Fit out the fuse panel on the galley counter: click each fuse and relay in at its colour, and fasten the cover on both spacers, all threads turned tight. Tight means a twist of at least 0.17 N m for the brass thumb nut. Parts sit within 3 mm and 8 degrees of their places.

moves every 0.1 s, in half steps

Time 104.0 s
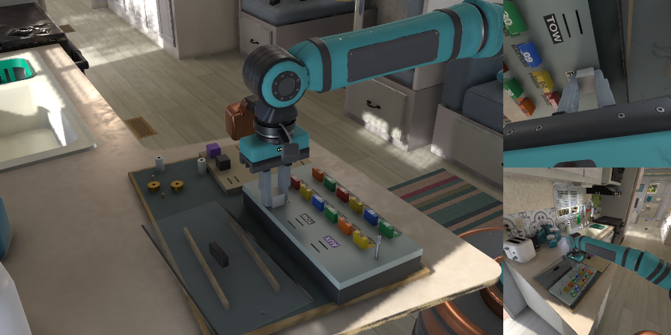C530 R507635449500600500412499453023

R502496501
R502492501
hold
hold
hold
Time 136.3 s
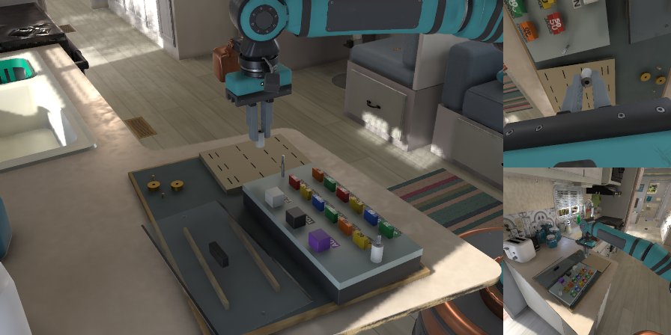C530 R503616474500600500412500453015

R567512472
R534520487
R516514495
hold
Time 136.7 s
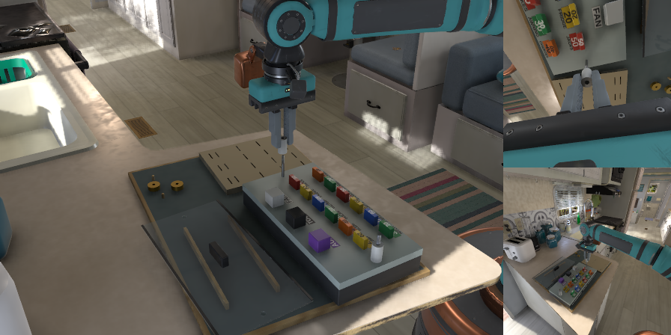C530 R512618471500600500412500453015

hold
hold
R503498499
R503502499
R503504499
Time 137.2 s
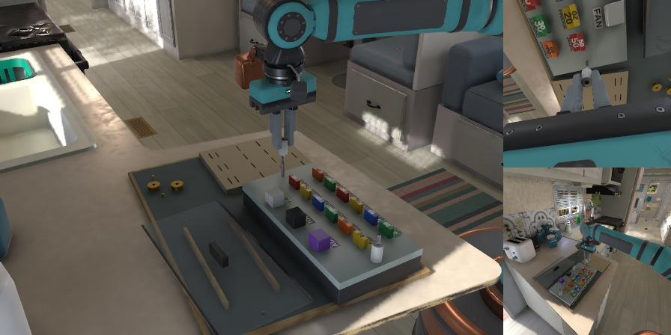C530 R512619471500600500412500452015

R503506499
R504508500
R504508500
hold
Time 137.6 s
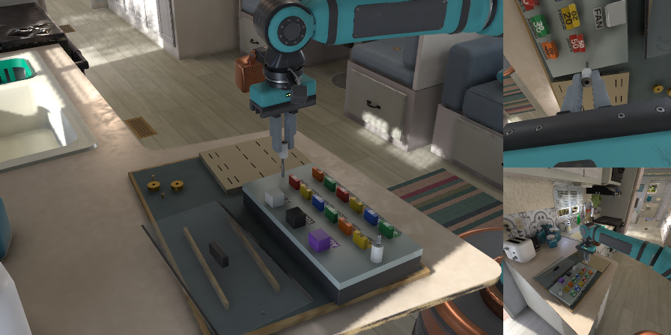C530 R512620471500600500412500452015

hold
R503498499
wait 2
R502512501
R502528501
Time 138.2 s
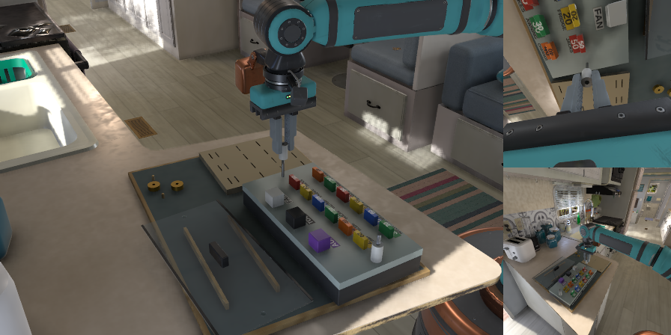C530 R512621471500600500412500452015

R502542501
R504546500
R504540500
R504530500500500500514
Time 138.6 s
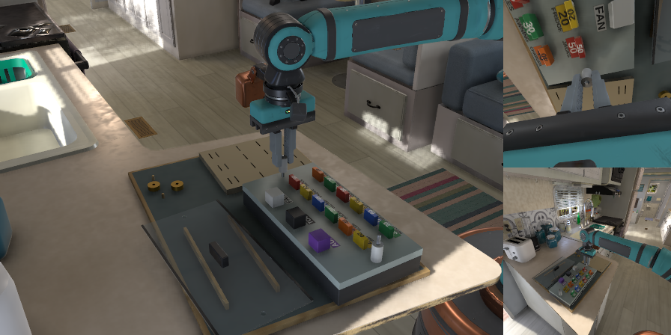C530 R512628471500600500412500452015

R503516499
hold
hold
R502494501
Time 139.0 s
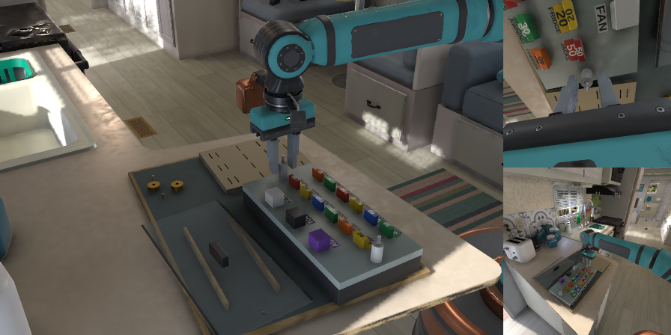C530 R512631471501600500412501452029

R502470501
R503442499
R499414490
R494408478
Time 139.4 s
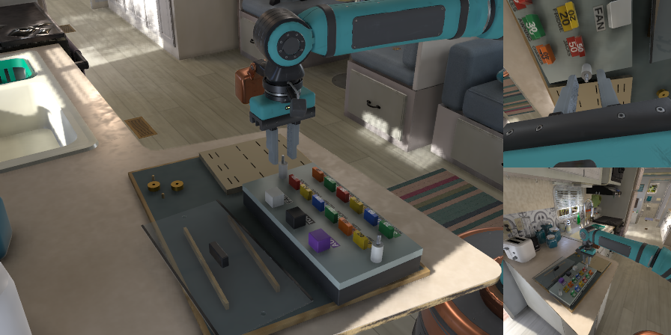C530 R512626471501600500412501452029

R475442450
R458488423500498500500
R446526403
R442540393
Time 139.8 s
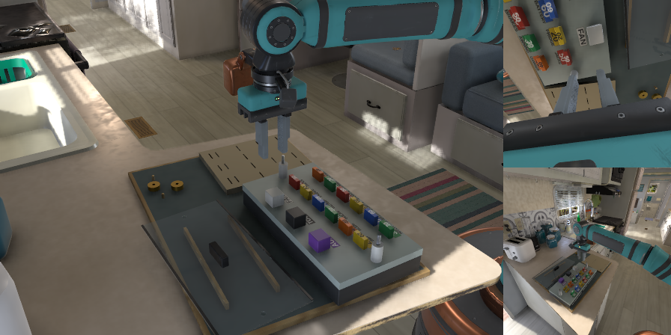C530 R506619460501600500412501452029

R445540392499498502500
R443540391
R444540391499496502500
R443542393
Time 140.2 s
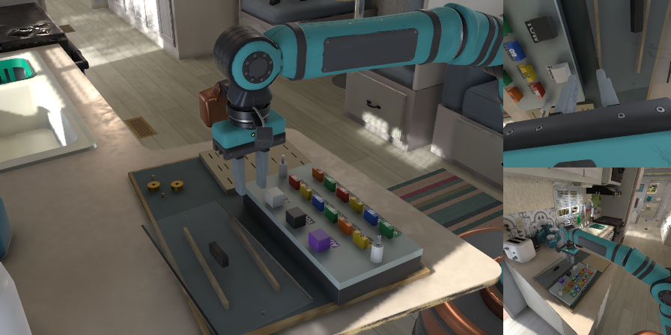C530 R496626442500600500413500451029

R444540395
R448538398
R455534414500498500500
R467528433
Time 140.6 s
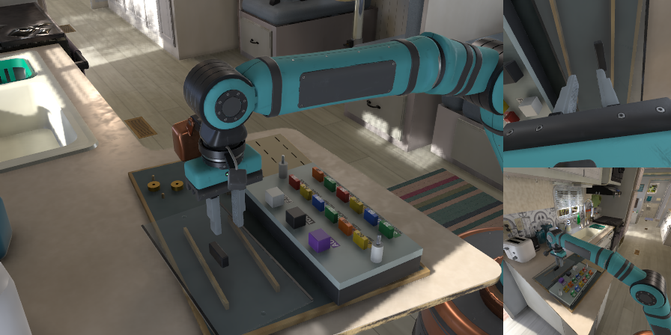C530 R486633425500600501414500450029

R481516461
hold
hold
hold
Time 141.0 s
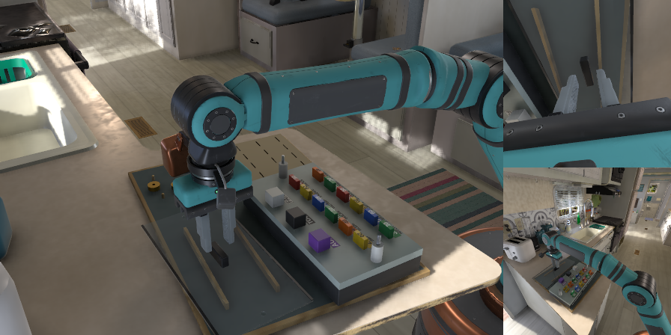C530 R484635420500600501414501449029

hold
R503514499
R503530499
R503538499
R504532500
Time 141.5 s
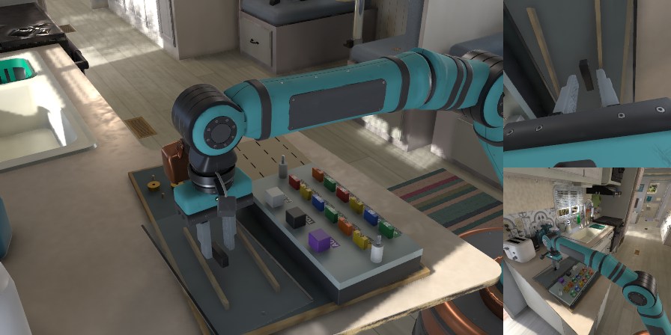C530 R483638420500600501414501449029

R504518500
hold
hold
R502498501499500502471
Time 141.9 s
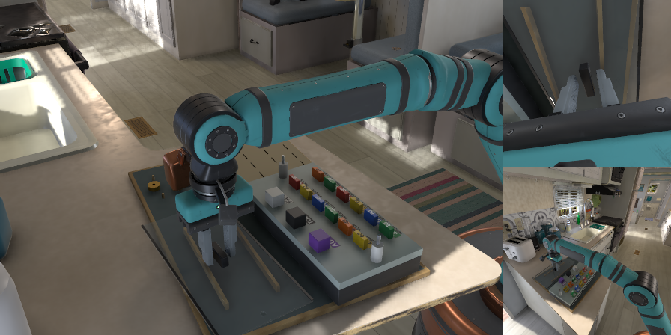C530 R484642420500600501414501449029

hold
R502496501
hold
R503492499
R504470500
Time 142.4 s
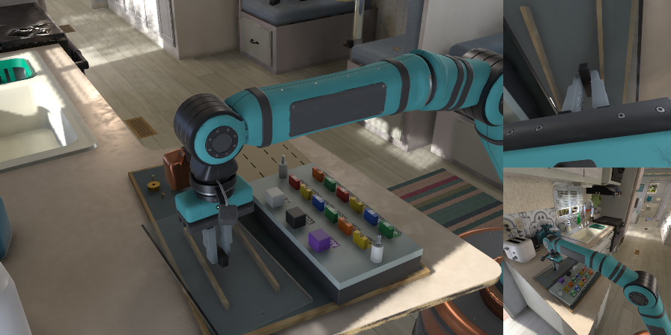C530 R484642420500600500414500449013

R510442503500500500500
R526412511
R544400519
R571408530500502500500
